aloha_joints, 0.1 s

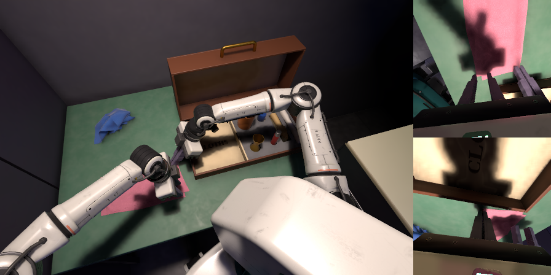R joints 107 33 -106 101 -69 53 -12, 484 -8 845, 11 48 -87, -96 27 2, 3. L joints 124 26 -111 109 -56 68 142, 376 38 870, -6 -17 -98, 94 -34 0, 30. Torso joints 208. Base. Camera 124 87 1584, 43 -30 -85, -57 -82 -1
[2.158, 0.449, -1.940, 1.901, -0.983, 1.190, 2.485, 0.24, 1.875, 0.574, -1.846, 1.756, -1.206, 0.917, -0.215, 0.02, 0.208, 0.000, 0.000, 0.000]

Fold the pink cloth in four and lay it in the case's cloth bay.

[2.134, 0.425, -1.958, 1.910, -1.027, 1.143, 2.502, 0.24, 1.875, 0.574, -1.845, 1.755, -1.206, 0.917, -0.215, 0.04, 0.208, 0.000, 0.000, 0.000]
